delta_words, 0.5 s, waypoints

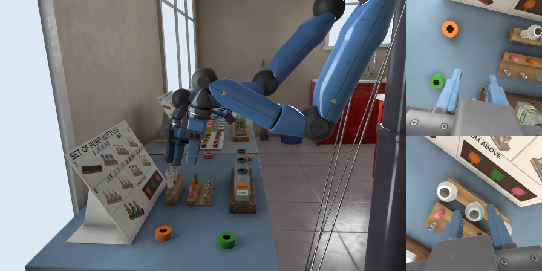R -124 366 1040, -20 97 -14, -63 -1 78, 40. L -44 289 846, -21 98 3, 11 0 99, 40. Base. Camera 499, -1 26 97, 100 5 0

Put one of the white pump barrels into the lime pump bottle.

R left 1 down 8 tipaway 0 close 31 L right 0 B500500500
